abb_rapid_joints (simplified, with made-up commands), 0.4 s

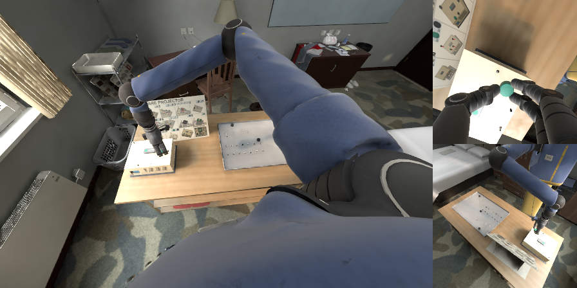R joints 93 16 -109 102 -72 -1 -6, 689 42 963, 0 -1 -100, -100 -3 0, 18, tips 0 -20 176, 15 21 177, -15 20 178. Torso joints 838. Base. Head -26 53. Camera 125 -36 1645, 54 -26 -80, -43 -90 0
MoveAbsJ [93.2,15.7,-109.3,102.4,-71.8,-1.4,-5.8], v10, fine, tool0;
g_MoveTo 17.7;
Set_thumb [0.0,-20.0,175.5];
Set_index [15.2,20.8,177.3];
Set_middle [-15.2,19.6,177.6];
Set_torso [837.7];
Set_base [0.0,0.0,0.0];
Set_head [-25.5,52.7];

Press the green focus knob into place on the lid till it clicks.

MoveAbsJ [96.2,3.6,-110.0,94.6,-70.2,4.0,-1.2], v400, fine, tool0;
g_MoveTo 2.8;
Set_thumb [0.0,1.3,166.3];
Set_index [15.2,4.4,171.7];
Set_middle [-15.2,2.3,171.1];
